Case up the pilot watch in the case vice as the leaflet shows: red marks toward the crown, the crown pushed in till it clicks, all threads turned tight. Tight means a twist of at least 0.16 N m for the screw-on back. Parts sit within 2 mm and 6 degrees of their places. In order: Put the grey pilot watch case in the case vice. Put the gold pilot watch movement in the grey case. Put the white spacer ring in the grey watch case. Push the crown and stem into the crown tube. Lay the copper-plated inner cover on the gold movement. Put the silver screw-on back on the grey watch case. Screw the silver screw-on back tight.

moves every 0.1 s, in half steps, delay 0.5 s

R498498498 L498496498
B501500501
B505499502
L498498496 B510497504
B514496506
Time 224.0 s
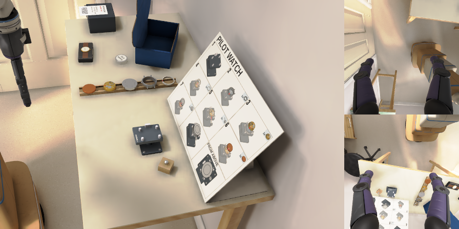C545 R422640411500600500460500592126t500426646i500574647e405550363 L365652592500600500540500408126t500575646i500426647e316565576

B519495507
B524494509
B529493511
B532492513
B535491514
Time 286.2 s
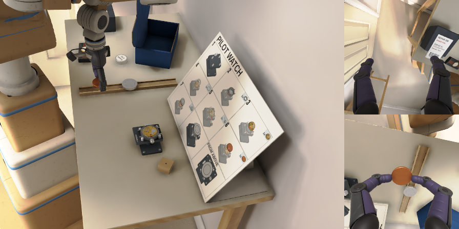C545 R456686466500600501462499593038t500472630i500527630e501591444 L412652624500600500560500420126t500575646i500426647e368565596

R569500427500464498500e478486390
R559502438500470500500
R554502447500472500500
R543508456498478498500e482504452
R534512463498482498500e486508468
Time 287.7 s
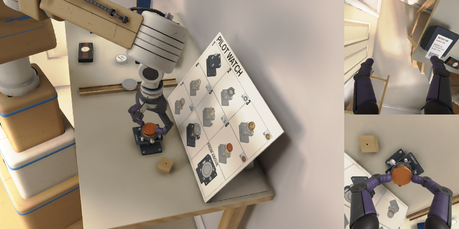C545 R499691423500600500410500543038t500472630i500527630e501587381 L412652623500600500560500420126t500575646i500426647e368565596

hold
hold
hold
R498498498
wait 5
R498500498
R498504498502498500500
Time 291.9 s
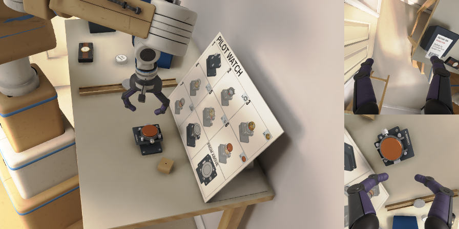C545 R495687437500600501401500513055t500464635i500536636e507587397 L412652623500600500560500420126t500575646i500426647e368565596

R472504580502452500500
R475510570502456500500
R480518551502464500500
R488528532502472500500e479512541
R494532517502478500500
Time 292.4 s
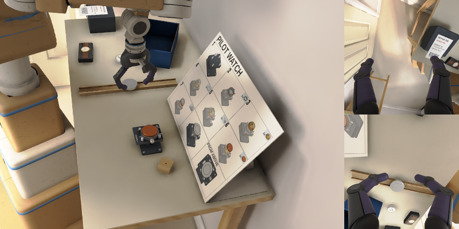C545 R484687469500600500413499450055t500464635i500536636e507588430 L412652624500600500560500420126t500575646i500426647e368565596

R499528506502486498500
R500518498
hold
hold
hold
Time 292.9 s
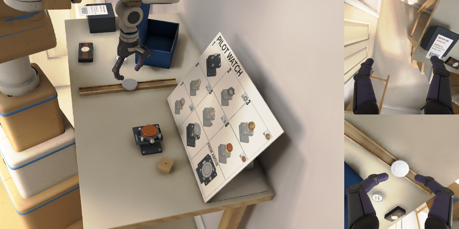C545 R479690485499600499435499424055t500464635i500536636e500590447 L412652624500600500560500420126t500575646i500426647e368565596

hold
hold
R499498494
hold
hold
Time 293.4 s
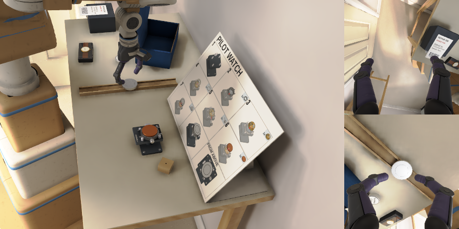C545 R479696487500600500442500418055t500464635i500536636e499593449 L412652624500600500560500420126t500575646i500426647e368565596

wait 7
R500508498
R500520498
R499526496
R499528496
R500520498500500500500
R499514496
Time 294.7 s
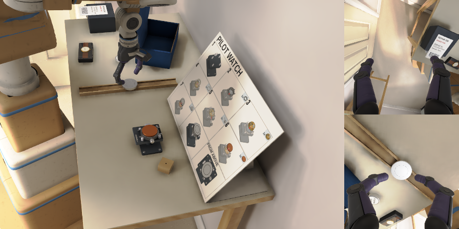C545 R479696486500600500442500419055t500464635i500536636e499593448 L412652624500600500560500420126t500575646i500426647e368565596

R499506496
hold
R500498498
Rt500503498i500495495
Rt500506495
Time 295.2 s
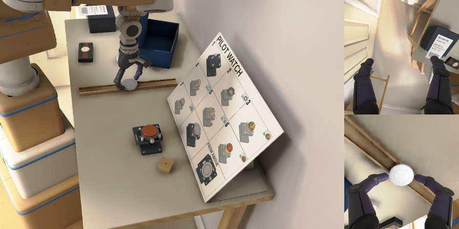C545 R479703487500600500442500418055t500464635i500536636e497597449 L412652624500600500560500420126t500575646i500426647e368565596

Rt500505496i500498498
Rt500503500i500496501
Rt500505501i500490500
Rt500507499i500484497
Rt500508498
Rt500509496i500487495
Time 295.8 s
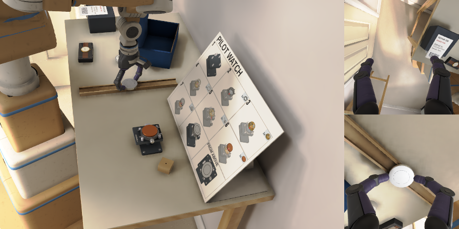C545 R479704486500600500442500418050t500466633i500533632e497598449 L412652624500600500560500420126t500575646i500426647e368565596

hold
hold
R500480498500496500500
R499460496500492500500
R500440488500480500500
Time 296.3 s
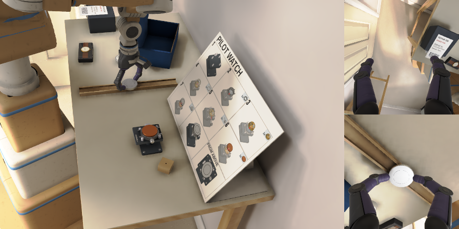C545 R479703486500600500442500418048t500466634i500532634e497598449 L412652624500600500560500420126t500575646i500426647e368565596

R505426477500464500500
R516428450500452500500
R524444422500446500500
R530466401500442502500
R533486393498440502500
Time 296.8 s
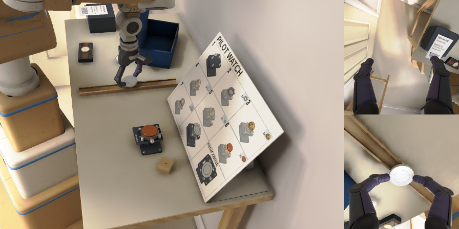C545 R479700487500600500444500417046t500468632i500531633e498595449 L412652624500600500560500420126t500575646i500426647e368565596

R534496389498440500500e522492392
R534498391498442500500e513508381
R533498395500442500500i500487495e502510377
R530498401500446500500e491512382
R528498408500450498500e482510393
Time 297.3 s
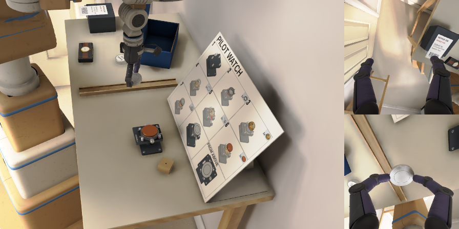C545 R483685472500600501483501401046t500468632i500531633e506582435 L412652624500600500560500420126t500575646i500426647e368565596

R525500414498454500500e478506408
R523502428498460500500e476508424
R520504437498464498500e475512433
R515510448500472498500e478510452
R511514458500478500500e486500468
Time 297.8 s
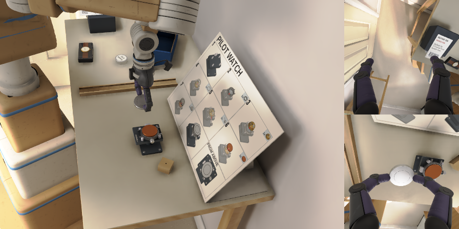C545 R493684442499600501539501408046t500468632i500531633e508582403 L412652624500600500560500420126t500575646i500426647e368565596

R507516475500486500500e495502489
R503516492500492498500
R500510498
R496502501500498500500
R496496499
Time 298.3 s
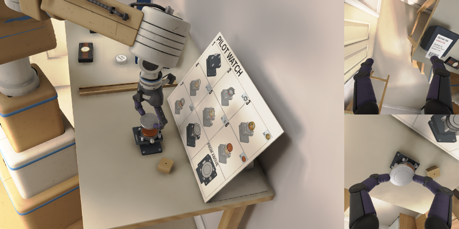C545 R499687425500600500566500425046t500468632i500531633e501585382 L412652623500600500560500420126t500575646i500426647e368565596

hold
hold
hold
hold
hold
